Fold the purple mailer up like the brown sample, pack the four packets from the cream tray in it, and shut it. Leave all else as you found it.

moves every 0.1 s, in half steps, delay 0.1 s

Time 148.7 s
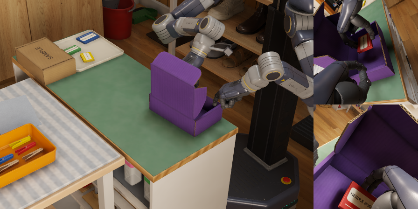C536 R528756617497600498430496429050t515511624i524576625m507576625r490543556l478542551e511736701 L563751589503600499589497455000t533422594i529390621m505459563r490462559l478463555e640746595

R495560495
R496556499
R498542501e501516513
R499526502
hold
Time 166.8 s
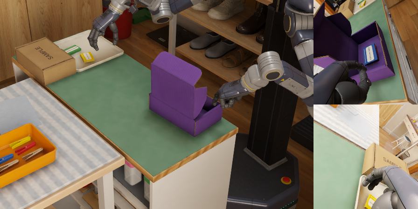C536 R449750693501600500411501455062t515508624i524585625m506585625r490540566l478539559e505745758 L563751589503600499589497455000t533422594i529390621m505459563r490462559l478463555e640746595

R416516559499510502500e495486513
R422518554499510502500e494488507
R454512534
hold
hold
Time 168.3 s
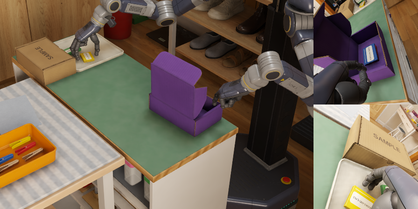C536 R430771705500600500407500462062t515508624i524585625m506585625r490540566l478539559e510750761 L563751590503600499589497455000t533422594i529390621m505459563r490462559l478463555e640746595

hold
Rt500504500i500496500m500496500
Rt500505500i500495500m500495500
Ri500495500
Rt500505500i500495500m500495500
Rt500505500i500495500m500495500
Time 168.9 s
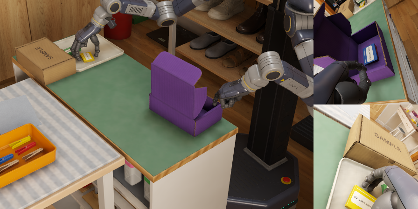C536 R430771705500600500407500462057t515510624i524581625m506581625r490540566l478539559e510751761 L563751589503600499589497455000t533422594i529390621m505459563r490462559l478463555e639746595

Rt500505500i500495500
Rt500505500i500495500m500495500
Rt500505500i500495500m500496500
Rt500505500i500495500m500496500
Rt500501500i500495500m500496500
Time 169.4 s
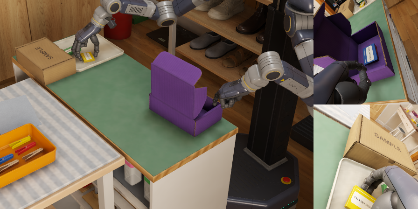C536 R430771705500600500407500462047t515513624i524574625m506574625r490540566l478539559e510750761 L563751589503600499589497455000t533422594i529390621m505459563r490462559l478463555e639746595

Ri500495500m500496500
Ri500495500m500496500
Ri500494500m500501500
R503504503t501505500i500498500m500499500
Rt501510499i499497499m500498499r500500498l501500499
Rt501515498i499495498m500495498r500500497l501500497
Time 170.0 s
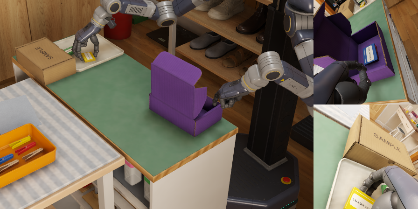C536 R430771705499600499407499462043t515512624i524570626m506571625r490540566l478539559e510751761 L563751589503600499589497455000t533422594i529390621m505459563r490462559l478463555e640746595

R503502503
R501494502i499493499m500494499r500500497l501500497e493490504
R502482501r500500497
R501464502l500500498
R502448501r500500497l500500498
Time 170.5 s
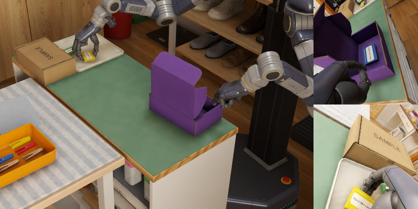C536 R430770705500600500407500462040t515515624i524570626m507570625r490540562l479539556e509749762 L563751589503600499589497455000t533422594i529390621m505459563r490462559l478463555e639746595

R502430501
R502424501r500501497l500501498
R502450501
hold
Rr499501499l500501499
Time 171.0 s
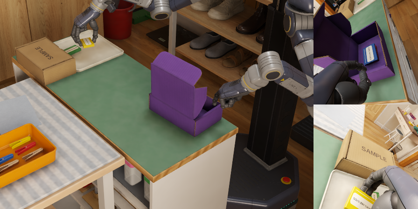C536 R430754705500600500407500462040t515515624i523570626m507570625r491541558l479540553e504742761 L563751589503600499589497455000t533422594i529390621m505459563r490462559l478463555e640746595

hold
hold
Rr500501499l500501499
hold
R501498502
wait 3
R536484474499492504500
R571470448496484507500e508512500
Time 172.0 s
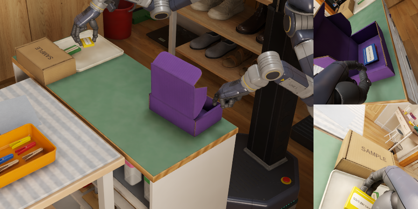C536 R431754704500600500408500462040t515515624i523570626m507570625r490542556l478542551e504742761 L563751590503600499589497455000t533422594i529390621m505459563r490462559l478463555e640746595

R584476439494482507500e511518497
R584490439496484507500e511522488
R583498435497484505500e511522482
R583498435495486505500e507518479
R583496435495486505500
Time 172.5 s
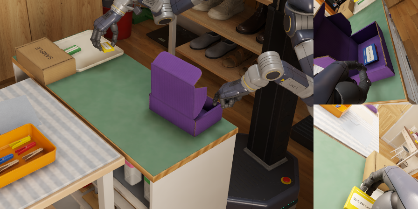C536 R453749687493600495415491448040t515515624i523570626m507570625r490542556l478542551e507748759 L563751589503600499589497455000t533422594i529390621m505459563r490462559l478463555e640746595

R583496435497486505500
R585498435497486505500
R585500435495486505500
R585498437495484505500e500506469
R584498439497484505500e496500466
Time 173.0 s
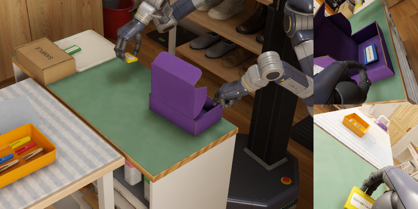C536 R477749668488599489424484437040t515515624i523570626m507570625r490542556l478542551e509752751 L563751589503600499589497455000t533422594i529390621m505459563r490462559l478463555e639746595

R586498440496486507500e498502460
R587500442494488507500e501504457
R593500452492492506500e507508458
R595500459490496508500e512510455
R591500451492500508500e507502440
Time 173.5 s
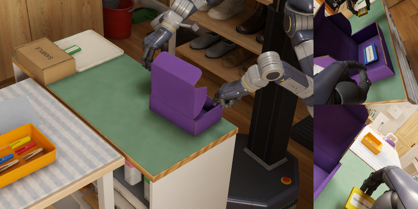C536 R501749652483597482432476431040t515515624i523570626m507570625r490542556l478542551e509753740 L563751589503600499589497455000t533422594i529390621m505459563r490462559l478463555e640746595

R584500441495500505500e504490422
R576498431e505480410
R571500425503500497500t500512499i500493498m499494498r500501500e509474401
R562504421511500488500e517466397
R551512416520500480500e524460401
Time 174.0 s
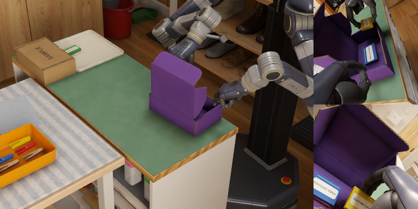C536 R523749633482597482433474431040t515515624i524569626m506570625r490542556l478542551e511750718 L563751589503600499589497455000t533422594i529390621m505459563r490462559l478463555e639746595

R527526420525500475500
R504542431523498475500
R493554457514498485500
R492556483503500495500
R497546497
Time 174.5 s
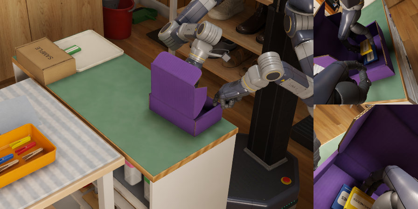C536 R528760616500600501430500428040t514514624i524569625m506570625r490543556l478542551e517743699 L563751589503600499589497455000t533422594i529390621m505459563r490462559l478463555e640746595

R499530502t501510499i499496499m500496499
R499514504500500500500t500503500i500499500m500499500
Rt500499500i500501500m500501500
R499498502t500498500i500502500m500502500
Rt500497500i500503500m500503500
